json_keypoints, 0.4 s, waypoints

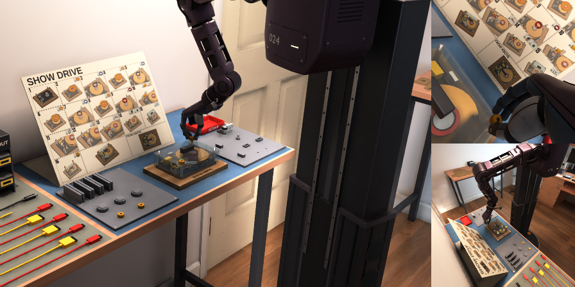R 34 -464 76, 0 0 -100, 51 -86 0, 10, tips 13 27 105, 20 49 105, 5 49 105, -8 36 48, -18 35 44. Base. Camera 859 833 754, -52 -74 -41, -83 55 6
{"arm": {"points": [34.2, -463.8, 195.6, 26.1, -451.5, 75.5, 41.2, -476.9, 75.6], "thumb": [12.7, 26.9, 104.7], "index": [20.1, 48.8, 105.3], "middle": [5.3, 49.3, 105.0], "ring": [-8.3, 35.6, 48.1], "little": [-18.4, 34.9, 44.1]}, "base": [0.0, 0.0, 0.000]}

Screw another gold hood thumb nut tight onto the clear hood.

{"arm": {"points": [34.6, -464.5, 196.1, 26.1, -452.5, 76.1, 42.6, -477.4, 76.2], "thumb": [12.7, 25.3, 104.7], "index": [20.2, 49.3, 105.3], "middle": [5.3, 49.9, 104.9], "ring": [-8.3, 35.7, 47.9], "little": [-18.0, 34.1, 44.7]}, "base": [-0.1, 0.1, 0.000]}
